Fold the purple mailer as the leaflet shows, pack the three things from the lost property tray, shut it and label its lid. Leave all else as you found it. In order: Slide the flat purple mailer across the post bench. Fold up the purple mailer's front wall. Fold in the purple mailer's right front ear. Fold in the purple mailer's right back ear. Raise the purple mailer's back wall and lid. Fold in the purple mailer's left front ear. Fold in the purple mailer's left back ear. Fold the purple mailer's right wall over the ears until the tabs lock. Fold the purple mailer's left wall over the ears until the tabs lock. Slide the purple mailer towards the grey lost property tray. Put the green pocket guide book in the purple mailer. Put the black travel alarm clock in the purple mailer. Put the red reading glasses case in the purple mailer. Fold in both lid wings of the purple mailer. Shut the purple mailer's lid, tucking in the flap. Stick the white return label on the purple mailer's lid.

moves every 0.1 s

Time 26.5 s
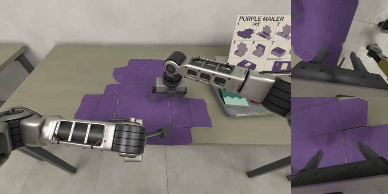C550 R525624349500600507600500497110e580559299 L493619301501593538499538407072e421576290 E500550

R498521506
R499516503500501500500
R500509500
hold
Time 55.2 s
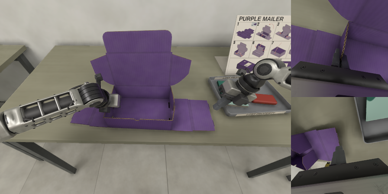C550 R575618333463593504592537491000e620549266 L465626347511586549599493491002e400571280 E500550

R500534501501500513500
R486522502501500511500
R481505502501500507510
R486486502501500508509
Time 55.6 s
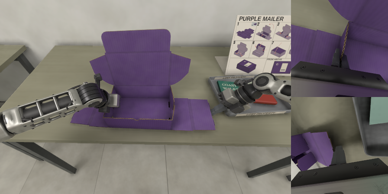C550 R572627334450586505586551492000e619554266 L465626347511586549599492491002e399571280 E500550

R491474502501500512522
R486469503501499515500
R477469504501499516520
R473475505501500515500
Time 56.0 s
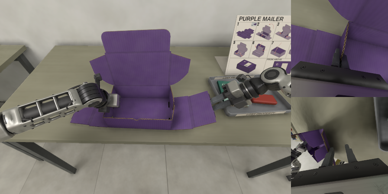C550 R566614335433574507573568493038e620553264 L465626347511586549599492491002e399571280 E500550

R471481504501500514512
R470488503501500511500
R472494502500500508500e495505507
R483498502
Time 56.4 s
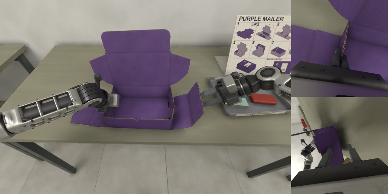C550 R556608336422562508562578494050e618556266 L465626347511586550599492491002e399571280 E500550

R494500501500499501500
hold
R499501500500500500500
hold
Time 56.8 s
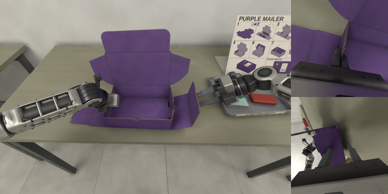C550 R553607336421560508560580495050e618556266 L465626347511586549599492491002e399571280 E500550

hold
R492512502500500503504
R484522502500500505510
R479524503500500504500
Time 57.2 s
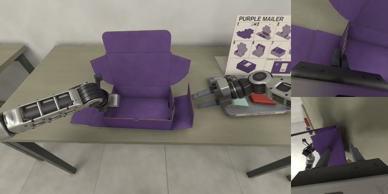C550 R549612337418557508557582495060e616559267 L465626347510586550599493491002e400571280 E500550

R480520503500500502500
R488512502
R496505501
hold
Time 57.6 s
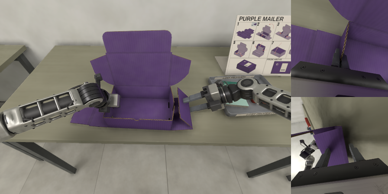C550 R544617337417555508555583495060e613563269 L465626347510586550599493491002e400571280 E500550

hold
hold
R490495501500500496497 L503509498500501502500
R481489502500500491496 L503510498500501507500
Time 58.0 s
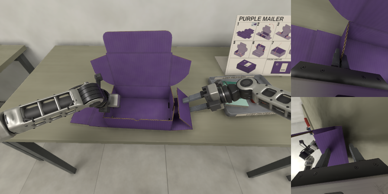C550 R543616337418557508557582495057e613562269 L465626347508586550600495491002e400571280 E500550

R475485503499500489500 L503511498500501505500
R470485504499500489500
R465489504499499489500 L501512499
R470496503499500488500e486489525
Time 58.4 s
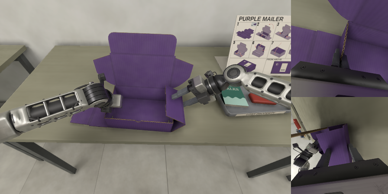C549 R532611339429571507570571494056e611558277 L465626347504586550600500492003e402572282 E500550

R476502503498500487500
R483506503499500486492
R492512503501500484500
R499516502503500484500
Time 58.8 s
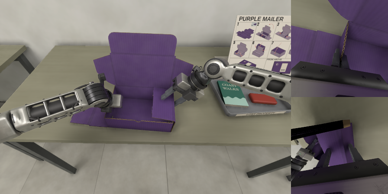C549 R524613339447584507584554493056e604554286 L465626347504586550600500492002e402572282 E500550

R501511502503500490500
hold
R500503501500500499500
hold
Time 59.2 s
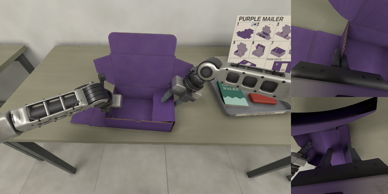C549 R525615340455589509589546494049e603553288 L465626347504586550600500492002e402572282 E500550

hold
hold
R501509503502500493494
R502515505504501485490
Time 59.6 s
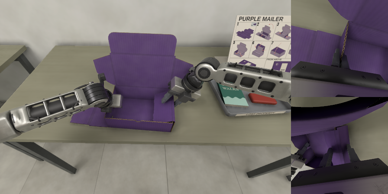C549 R525616340461591511592540495040e602553289 L465626348504586550600500492002e402572282 E500550

R501518506506501482500
R501519505506502482497
R502519503507503482500
R503518503507503483491
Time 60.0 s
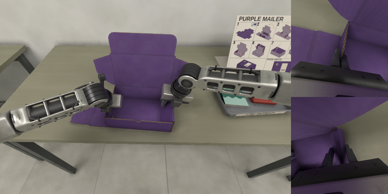C549 R526623341488597522599514494030e595552295 L465626347504586550600500492002e402572282 E500550

R505514502508503485500
R504511502508503487480e485501508
R508505501508503488500
R513504501508503489500
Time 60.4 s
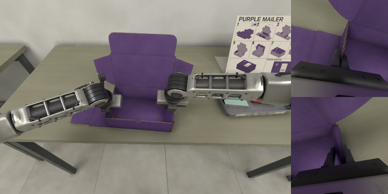C549 R527624342504594534600499490026e589553298 L466626347504586550600500492002e403572282 E500550

R513506501505503491500
R511510501
R507514501500501495500
R505517501499500497494
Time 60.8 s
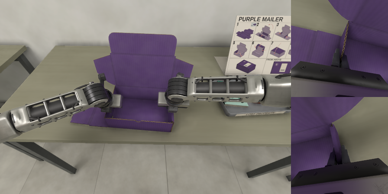C549 R529625342507592538599497490013e590553298 L465626348504586550600500491002e402572282 E500550

R503515501499499500494
R501510500499499502495 L501511498500501500523
R501509500499499501495 L501504498
R502509500499499500495 L500495498499501500500
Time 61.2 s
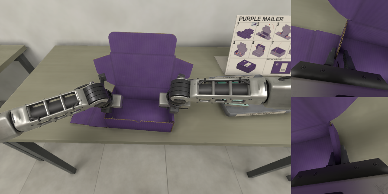C550 R528626342503592538600500491009e591553296 L466626346504587549600500491025e402572282 E500550

R502509500 L499483498495500500500
L499474497490500500500
L500471495487500501500
L500472494486500501500
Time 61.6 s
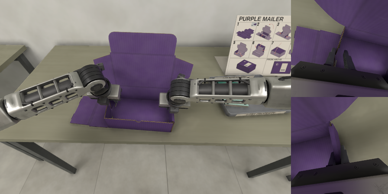C549 R529626342503592538600500491009e591554296 L465616345504593537600500491025e403567286 E500550

L500472495486500501500
L497474496486500500495
L481486499487500497500
L463498503489501492489e477489487
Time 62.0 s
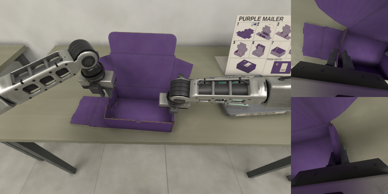C550 R528626342503592538600500491009e591554296 L460606343506599516599495491014e403562290 E500550

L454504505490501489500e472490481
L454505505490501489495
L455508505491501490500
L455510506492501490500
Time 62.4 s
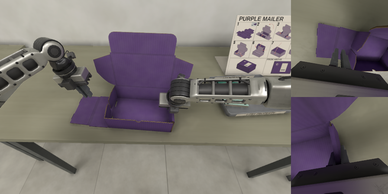C550 R529626342503592538600500491009e591553296 L440608345522597502597478491009e393559282 E500550

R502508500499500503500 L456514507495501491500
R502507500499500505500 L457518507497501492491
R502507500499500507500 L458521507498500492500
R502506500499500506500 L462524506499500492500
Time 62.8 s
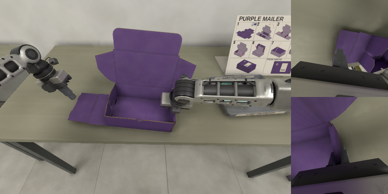C550 R529626342497592539599507491009e594554294 L421616348535593497593464492000e390559279 E500550

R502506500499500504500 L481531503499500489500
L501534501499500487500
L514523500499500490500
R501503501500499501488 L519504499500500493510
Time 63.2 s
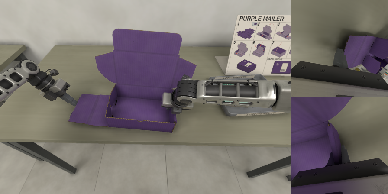C550 R529626341495592538599509491013e595554293 L422627348550586495586450493000e395565280 E500550

L514486499500500491509
L512474500499500487514
L518469501499501485500
L526470501499501484517
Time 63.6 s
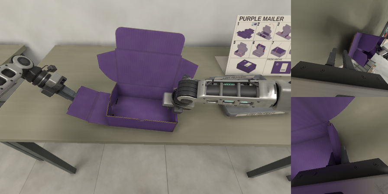C550 R530627341496592538599508491009e595554293 L427616348565576495575435493035e394564279 E500550

L527475500499500485500e501501501
L530481499499500486512e502503500
R497502499 L530488498498500489500
L529494497498501492500
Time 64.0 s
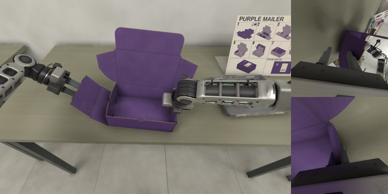C550 R530627341496592538599508491009e595554293 L437609347577563494563422494050e395566279 E500550

R499502500500500502500 L517497499
L505499500500500499500
hold
L500501500
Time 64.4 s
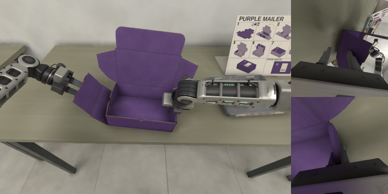C550 R530627341495592538599509491009e595554293 L442608347579560493560420495050e395567279 E500550

R499503500500500500500 L503501500500500500505
R498504500500500495500 L518500499500500502500
R498505500499500492500 L535499497500500504500
R498507500499500494500 L543498497500500506500
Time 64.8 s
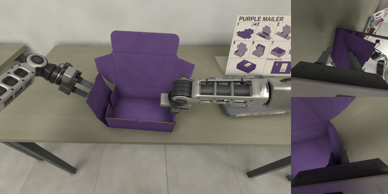C550 R529627342502593538600501491009e592554295 L451607346577563493563423495054e396568279 E500550

R499508500 L542499497501500508500
R499509500500500500500 L538506498501500511500
L533513499501500512500
L525513500501500513500e509497512
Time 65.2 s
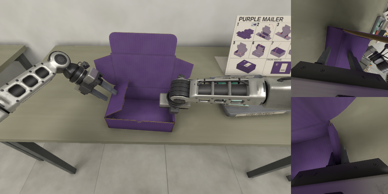C549 R529627342504593537600499491009e591554296 L467610345566575495575434493054e400569282 E500550

L518510501501500514494
L510513501504500516500
L503517501506500516500
L502515501504500509500
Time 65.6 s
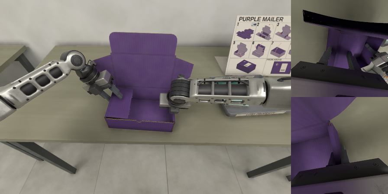C549 R529627342504593537600499491009e591554296 L470613345549587500587452490048e402567286 E500550

L501510501501500503500
L501506500500500500497
L501504500499500499496
L501504500499501499500
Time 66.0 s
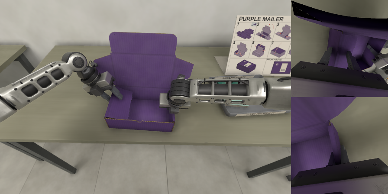C549 R529627342504593537600499491009e591554296 L469615345546589501588454490046e402567286 E500550

hold
hold
L501510500503500506497
L501516500506499514494
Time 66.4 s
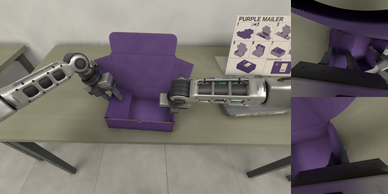C549 R529627342504593538600499491009e591554296 L469616345540592505591461489041e402567286 E500550

L501520501508498517500
L501523502508498516496
L500523502509498515500
L500521502509497514490
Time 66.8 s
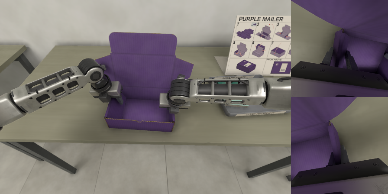C549 R529627342504593537600499491009e591554296 L468622346515597520598487489031e405567288 E500550

L498517502510497513500
L499513501510497511490
L494508501509497509490
L490507502508497508490
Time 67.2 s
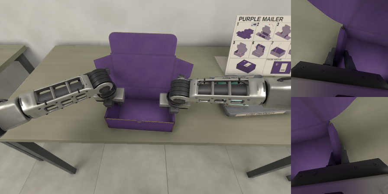C549 R529627342504593538600499492009e591554296 L468624347502594534600501492027e407569288 E500550

L489509501505497507490
L491512501503498506490
L492515500501498505490
L493518500500498504490
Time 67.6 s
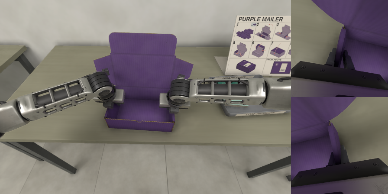C549 R529627342504593538600500492009e591554297 L467624347501592538600502492023e406569288 E500550

L493519500500498504490
L493519500499498505490
L493519500499498505490
L493519500499498505490
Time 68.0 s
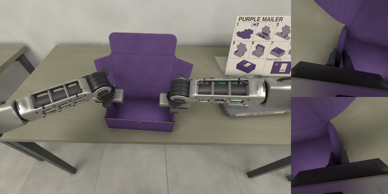C549 R529627342504593538600500492009e591554297 L467624347502592539600501492020e405569287 E500550

L494519500499498506490
L494519500
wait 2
L494512500
L494506500499498507500
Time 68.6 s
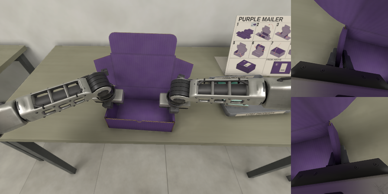C549 R529627342504593538600500492009e591554297 L467624347502592539600501493019e405569287 E500550

L494502500
L494499500
hold
R500509499 L495502501499498506492
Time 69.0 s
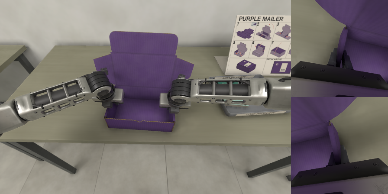C549 R529627342502593538600501492009e591554296 L466623347500592539600503493016e405569287 E500550

L496503501499499505500
hold
hold
hold
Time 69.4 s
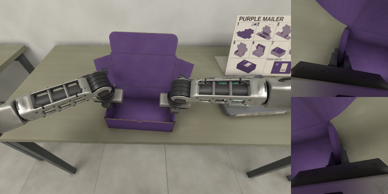C550 R529627342503593538600500492009e591554296 L465623347498592539600505493012e405569287 E500550

hold
L499502500499499502494
hold
L500502500499500501495
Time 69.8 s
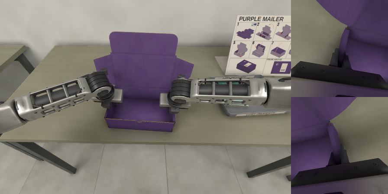C549 R529627342503593538600500492009e591554296 L465623346499592539600504493010e405569287 E500550

L500502501499499502495
L500502501499499503495
hold
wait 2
L500505501499499504508
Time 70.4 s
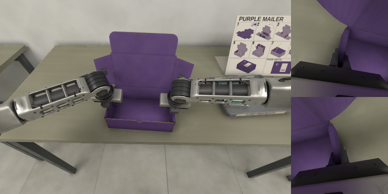C549 R529627342503593538600500492009e592554296 L465623347500592539600503493009e405569287 E500550

L500508501e505500504
L500511500e506501504
L501511500e504502502
L501514500
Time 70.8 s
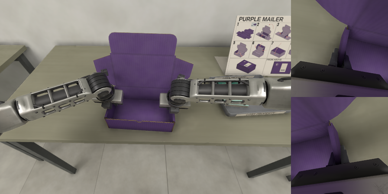C549 R529627342503593538600500492009e591554296 L465624347499592538600504493012e405568287 E500550

L501515500
L501514500
hold
hold
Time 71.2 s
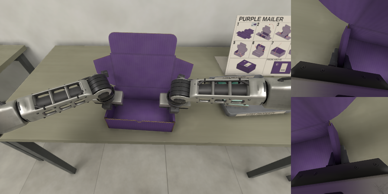C549 R529627342503593538600500492009e591554296 L465626347499592538600504493011e405569287 E500550

hold
R500509499500500500510 L502510499499500499510
R500510498500500500508 L503512498499500496506
R500512498e499502500 L502514498499500498500
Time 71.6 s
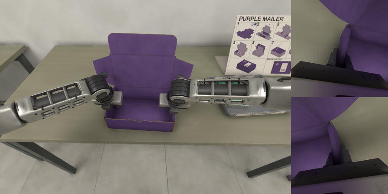C549 R529627342503593537600500492017e591554296 L466627347504593537600499492017e404569286 E500550

R501514498 L501514499500500500500
hold
R501512498500500500490 L500512499501500501490
R501506499 L500506499
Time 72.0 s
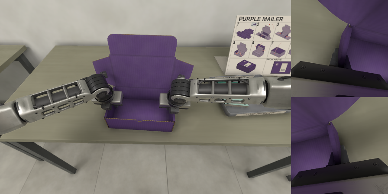C549 R529627342503593536600500492009e591553297 L465627347503593536600500492009e405569286 E500550

R501501501501499499500 L504501500502500500500
R509499513501495500500 L510500503502496499500
R517499528502490500500 L518499508502491499497
R520499535502489500500 L523500510502489500500
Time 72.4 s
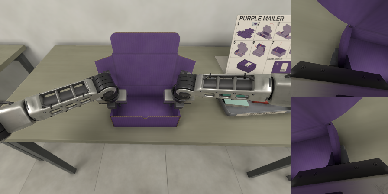C550 R533627347500593537600500499009e593552295 L469627347500593536600500499009e409570288 E500550

R519500535501489500500 L523500511501489500500
R518500534501489500500e501493501 L522501510501490499500
R517500534501489500500e498493503 L523500510501490499500
R517500533501489500500 L523501509501490500500
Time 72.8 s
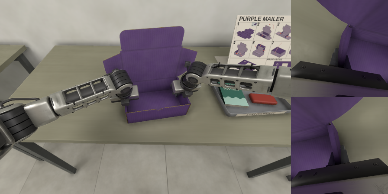C550 R542627363493593536598500518009e594549296 L479627352493593536598500518009e421573293 E500550

R516500533501489500500 L524501510501490500500
R516501533501489500500 L524501510501489500500
R514501531501490500515 L523501509501490500515
R508501519501494500500 L515501506501494500500
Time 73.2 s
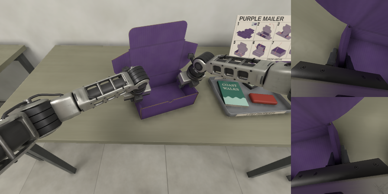C550 R549627376487593535594500533024e589550298 L489627355488593535594500533024e435573296 E500550

hold
hold
R501501500
hold
hold
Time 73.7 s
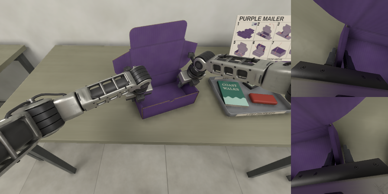C550 R549627377487593535594500534024e589551298 L490627355487593535594500533024e436573297 E500550

R502487498500500500523 L500487498500500500523e496494503
R502472495500500500540 L501472496500500500540e494489506
R502464495501500500538 L501464495501500500538
R502464494500500500500 L501464494500501500500
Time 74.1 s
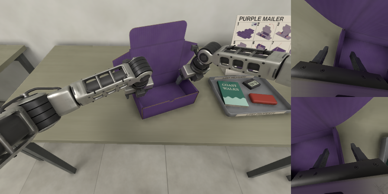C550 R550615375488593536594500534070e593545297 L490615353488593535594500533070e434570298 E500550

R506460490499501500500e517477494 L500458494499504501500
R512457484499503500505 L498453494499507502495
R522464475497505500500 L493461495499512503500
R531476468496507500505 L490473497498516504492
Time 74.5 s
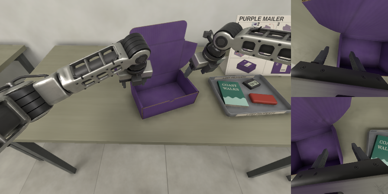C550 R555600368489593534596500530075e603536292 L489599351489593536597502523065e431564302 E500550

R536491464495508500500 L488484500497518504500
R539502462494509501506 L488490501497518504496
R540509461494509501500 L487494502497518504500
R539510462495509500505 L487496502498518504496e484490499
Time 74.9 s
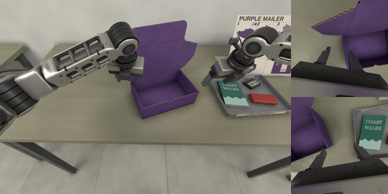C550 R574599349493596528599503515091e616535277 L483593352494594534599510492052e424559302 E500550

R539510462495510500500 L487496502498518504500
R539510462494510500506 L487496501497518505496
R539510462494509500500 L488496501497518504500
R539510462494509500505 L487496502498518504496
